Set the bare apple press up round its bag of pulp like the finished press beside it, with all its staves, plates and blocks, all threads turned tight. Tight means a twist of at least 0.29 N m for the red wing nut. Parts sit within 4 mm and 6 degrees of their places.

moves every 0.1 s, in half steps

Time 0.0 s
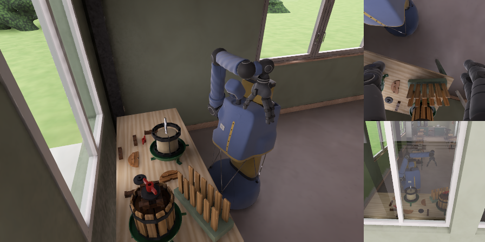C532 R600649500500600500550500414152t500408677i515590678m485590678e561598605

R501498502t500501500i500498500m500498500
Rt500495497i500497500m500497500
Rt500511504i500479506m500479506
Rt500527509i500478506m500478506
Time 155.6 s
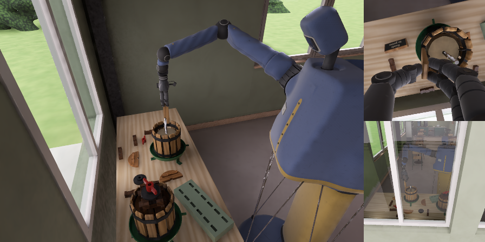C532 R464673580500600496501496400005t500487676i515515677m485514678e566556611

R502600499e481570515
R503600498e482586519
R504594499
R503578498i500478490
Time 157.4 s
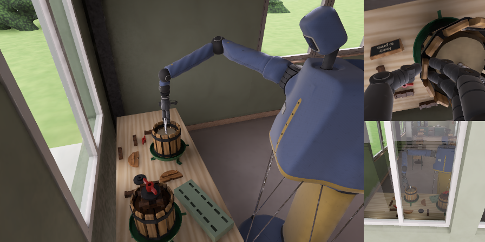C532 R464706580499600496501496400013t500482677i515519678m485518678e562580616

R500450497500498500500i500504500
R503422498500496500500
R502400493500494500500e508452494
R503388480502490499500e505442486
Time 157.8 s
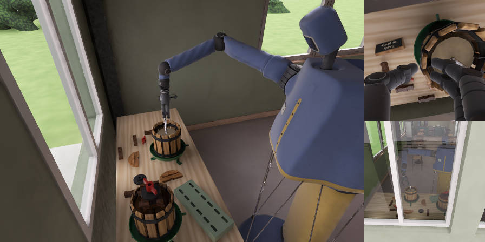C532 R464692580499600495503496400024t500476677i515523678m485523678e564573616

R504392462502484499500e498446481
R508414438502482499500e491458479
R510436414502482499500e482466473
R512468397502484499500e471478469
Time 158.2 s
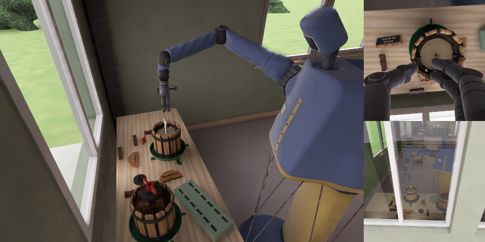C532 R465674569499600496515497401025t500476677i515523678m485523678e564563612

R511490390502484499500
R512508387502484499500
R513518389500484500500
R514528393499484498500e456508463
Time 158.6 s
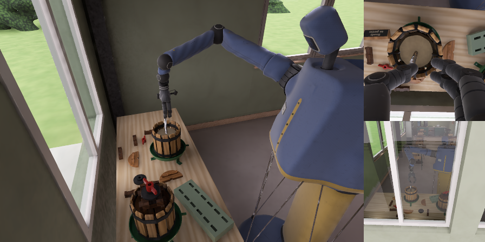C532 R467675546500600498526498404025t500476677i515523678m485523678e556562605

R515538395499482498500
R513550399500482500500
R511562406500482500500
R509572417500482500500
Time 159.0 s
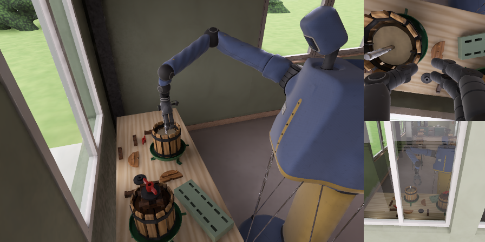C532 R470686526501600498538498408025t500476677i515523678m485523678e546565596

R510582427500480500500e452542461
R510588437498480501500e458546465
R509594445498482501500
R507598454498482501500
